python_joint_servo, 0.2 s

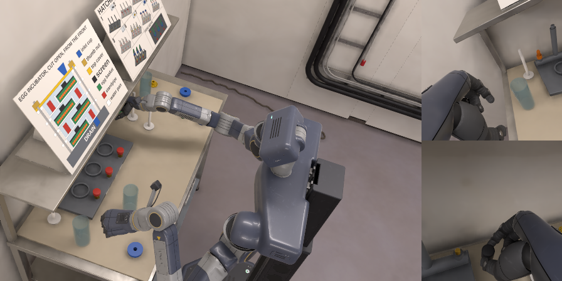R joints 43 60 -58 76 30 -56 68, 707 -273 985, 45 39 -80, 79 -60 15, 5, tips 16 33 124, 16 63 125, 6 44 68, -10 40 61, -20 38 54. L joints 59 73 -43 118 58 -105 50, 463 270 1116, 18 -15 -97, -96 -25 -13, 25, tips 15 -19 125, 15 -75 125, 6 -43 74, -10 -40 66, -21 -39 59. Torso joints 554. Base. Camera 184 898 2344, 6 -66 -75, -94 -28 17
right.servo_j([0.751, 1.052, -1.015, 1.334, 0.523, -0.984, 1.189])
right.gripper.move(0.005)
right.move_thumb(0.016, 0.033, 0.124)
right.move_index(0.016, 0.063, 0.125)
right.move_middle(0.006, 0.044, 0.068)
right.move_ring(-0.010, 0.040, 0.061)
right.move_little(-0.020, 0.038, 0.054)
left.servo_j([1.036, 1.280, -0.744, 2.059, 1.017, -1.841, 0.868])
left.gripper.move(0.025)
left.move_thumb(0.015, -0.019, 0.125)
left.move_index(0.015, -0.075, 0.125)
left.move_middle(0.006, -0.043, 0.074)
left.move_ring(-0.010, -0.040, 0.066)
left.move_little(-0.021, -0.039, 0.059)
torso.move(0.554)
base.move(0.000, 0.000, 0.000)

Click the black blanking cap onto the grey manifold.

right.servo_j([0.574, 1.140, -0.993, 1.105, 0.564, -1.004, 1.192])
right.gripper.move(0.000)
right.move_thumb(0.018, 0.053, 0.117)
right.move_index(0.019, 0.045, 0.118)
left.servo_j([1.036, 1.280, -0.742, 2.060, 1.018, -1.842, 0.868])
left.move_middle(0.006, -0.043, 0.073)
